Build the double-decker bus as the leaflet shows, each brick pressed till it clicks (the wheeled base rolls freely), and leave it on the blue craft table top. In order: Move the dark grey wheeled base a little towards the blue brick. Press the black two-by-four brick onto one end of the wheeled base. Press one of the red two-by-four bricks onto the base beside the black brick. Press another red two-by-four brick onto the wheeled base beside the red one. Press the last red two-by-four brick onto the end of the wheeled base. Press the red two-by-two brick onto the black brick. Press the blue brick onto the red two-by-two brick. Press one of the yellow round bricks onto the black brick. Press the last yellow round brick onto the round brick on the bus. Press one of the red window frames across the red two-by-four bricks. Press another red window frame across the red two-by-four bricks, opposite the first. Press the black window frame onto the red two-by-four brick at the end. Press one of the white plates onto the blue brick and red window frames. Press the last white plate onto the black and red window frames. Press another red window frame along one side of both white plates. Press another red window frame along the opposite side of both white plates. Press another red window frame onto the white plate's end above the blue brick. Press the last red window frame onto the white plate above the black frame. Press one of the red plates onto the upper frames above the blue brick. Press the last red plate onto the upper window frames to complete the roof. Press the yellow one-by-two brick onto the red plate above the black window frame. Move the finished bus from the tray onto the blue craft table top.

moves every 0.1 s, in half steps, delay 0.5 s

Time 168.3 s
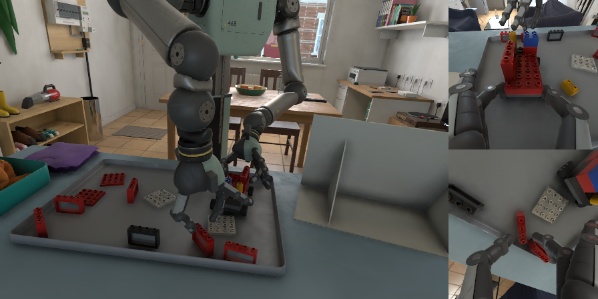C522 R494585359510599507582488557030t500475645i523601631m500523646r477603629e448480409 L515590417477543413405507529058t500540645i523418644m500464646r477416643e579549541

R503532504
R501536503
R501530503
R501522503500500500500
R501514503
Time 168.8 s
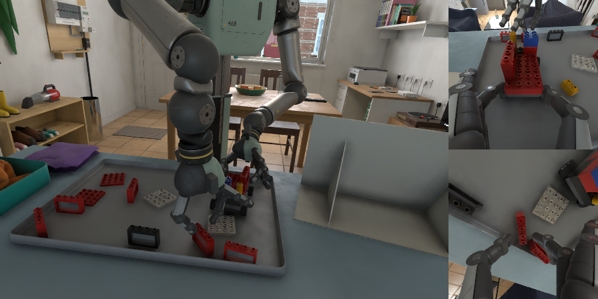C522 R494588359510599507581488557030t500475645i523601631m500523646r477603629e450482409 L516590417477543413405507529058t500540645i523418644m500464646r477416643e579549541

R501506503
hold
R500498504
Rt500501500i500502498m500499500
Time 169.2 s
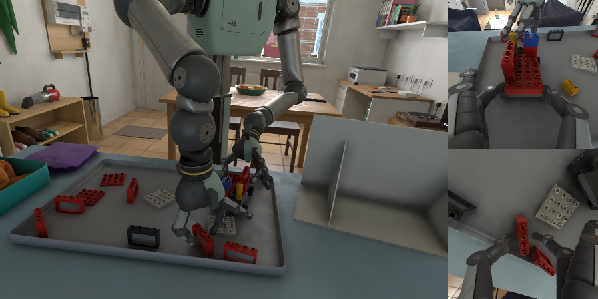C522 R494595359510599507581488557030t500475645i523601631m500523646r477603629e453486410 L515590417477543413405507529058t500540645i523418644m500464646r477416643e579549541

Rt500504500m500496500
hold
Rt500504500m500496500
Rt500504500m500496500
